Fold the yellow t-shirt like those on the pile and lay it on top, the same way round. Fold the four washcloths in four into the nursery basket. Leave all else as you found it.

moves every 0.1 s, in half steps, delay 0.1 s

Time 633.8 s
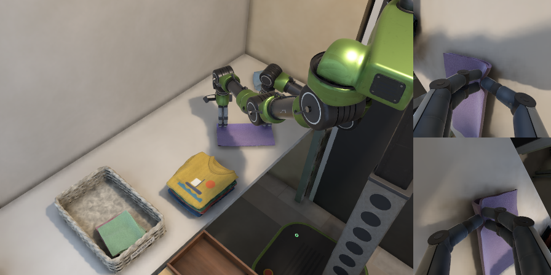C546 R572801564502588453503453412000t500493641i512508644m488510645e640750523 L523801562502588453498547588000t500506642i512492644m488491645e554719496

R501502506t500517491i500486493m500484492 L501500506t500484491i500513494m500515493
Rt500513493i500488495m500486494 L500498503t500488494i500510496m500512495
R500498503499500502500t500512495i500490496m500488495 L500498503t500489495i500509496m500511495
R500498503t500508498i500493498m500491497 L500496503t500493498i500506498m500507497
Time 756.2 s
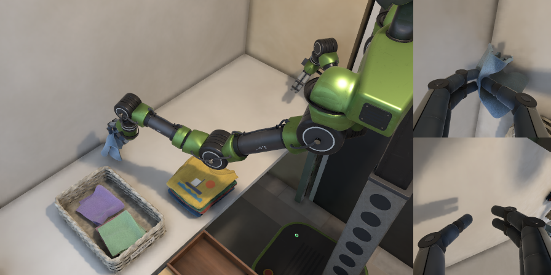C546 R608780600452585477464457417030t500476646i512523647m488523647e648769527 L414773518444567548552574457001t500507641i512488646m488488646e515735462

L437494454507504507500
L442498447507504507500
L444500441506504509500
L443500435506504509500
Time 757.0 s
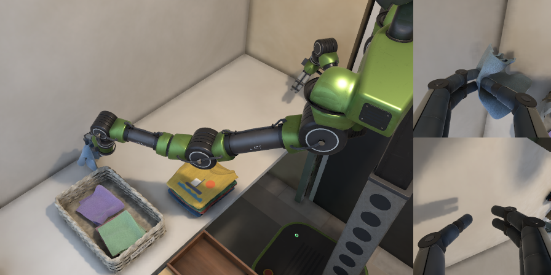C546 R608780600452585477464457417030t500476646i512523647m488523647e648769527 L395773502441559555544581460001t500506641i512488646m488488646e504725454

L457500443505502506500
L462500446505502506500
L466500444504500505500
L470500445504500505500
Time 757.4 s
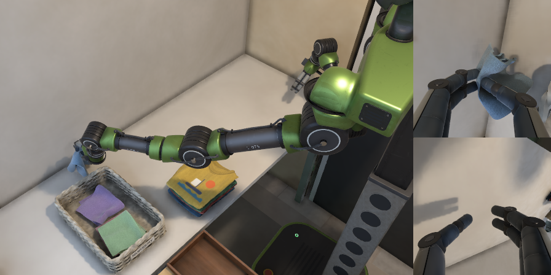C546 R608780600452585477464457417030t500476646i512523647m488523647e648769527 L388773494440555558541583462001t500506641i512488646m488488646e499718450

L476500447504500505500t500479488
L482500453504500505500
L487500459
L491500471502500504500
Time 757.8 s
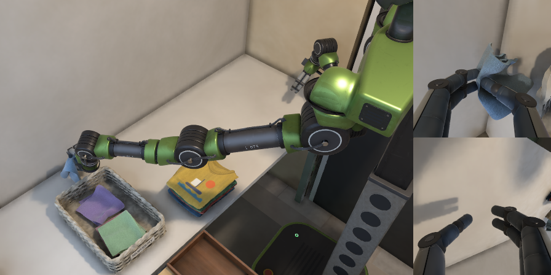C546 R608780600452585477464457417030t500476646i512523647m488523647e648769527 L384773486439553559539585464001t500506641i512488646m488488646e496714445

L495498482
L500500490
hold
hold
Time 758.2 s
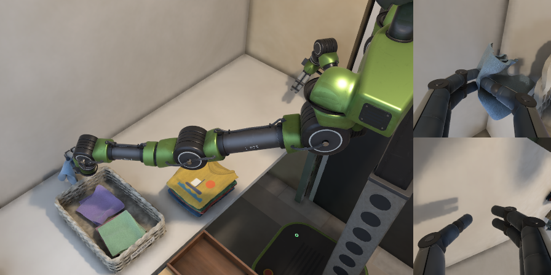C546 R608780600452585477464457417030t500476646i512523647m488523647e648769527 L383773483438552559538586465001t500506641i512488646m488488646e495713444

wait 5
L503498500
hold
hold
hold
L506500499498500499500
L507502497
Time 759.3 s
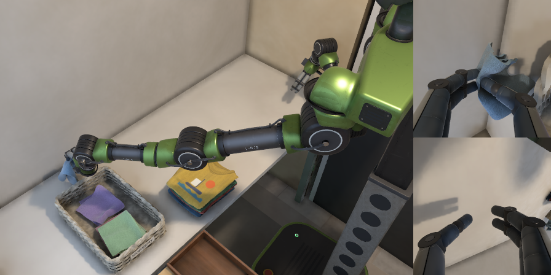C546 R608780600452585477464457417030t500476646i512523647m488523647e648769527 L383773483438552559538586465001t500506641i512488646m488488646e495713443

L511504495496500495500
L516506492495500494500
L520506489493500493500
L522508489491500491500
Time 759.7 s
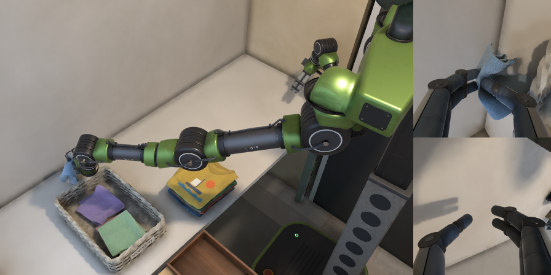C546 R608780600452585477464457417030t500476646i512523647m488523647e648769527 L384774483439554558539584463001t500506641i512488646m488488646e496714444

L524510487490500490500
L524510487490500490500
L524508487490500490500
L522508489490500490500
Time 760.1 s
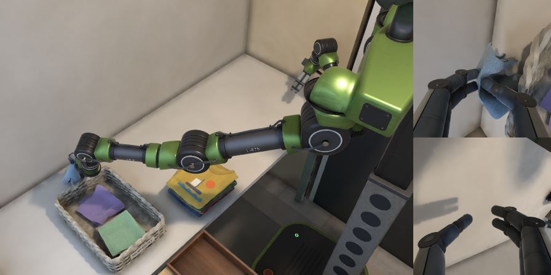C546 R608780600452585477464457417030t500476646i512523647m488523647e648769527 L388775481442559555544580460001t500506641i512488646m488488646e497717444

L522508489491500489500
L522508489489500488500
L522508489489500488500
L524506487488500489500
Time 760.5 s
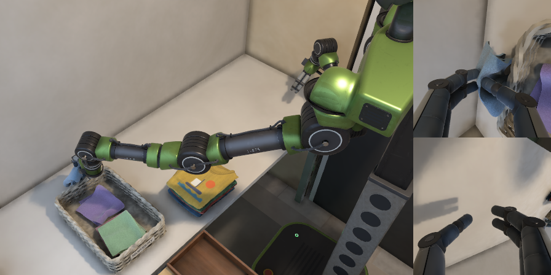C546 R608780600452585477464457417030t500476646i512523647m488523647e648769527 L391777479445565552548576456001t500507641i512488646m488488646e498718444

L522506486488500489500
L523506484490502490500
L521506483490502490500
L524506480489500488500t500478487
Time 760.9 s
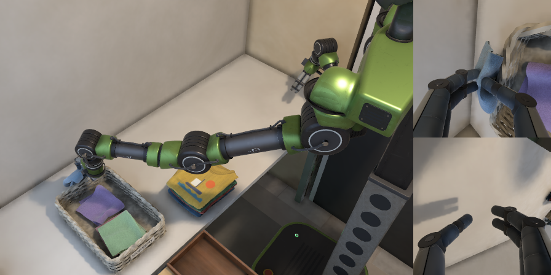C546 R608780600452585477464457417030t500476646i512523647m488523647e648769527 L394778477449571548552570451001t500507641i512488646m488488646e498719444

L524506476489500488500
L526506474489500488500
L527506472489500488500
L528508474489500488500
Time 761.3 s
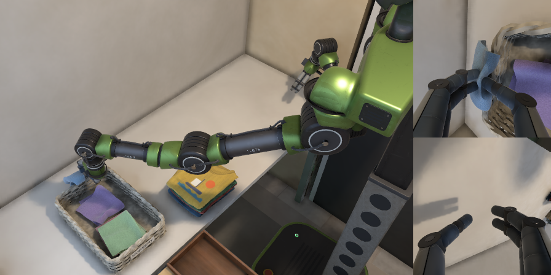C546 R608780600452585477464457417030t500476646i512523647m488523647e648769527 L397779474454577544556564448001t500507641i512489646m488488646e498719444

L526506474488500489500
L523506477490500490500
L518504481491500491500
L515504486
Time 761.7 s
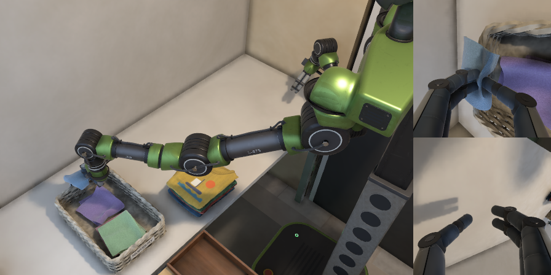C546 R608780600452585477464457417030t500476646i512523647m488523647e648769527 L401780470458582540560558444001t500507642i512489645m488488646e499721444

hold
hold
hold
hold
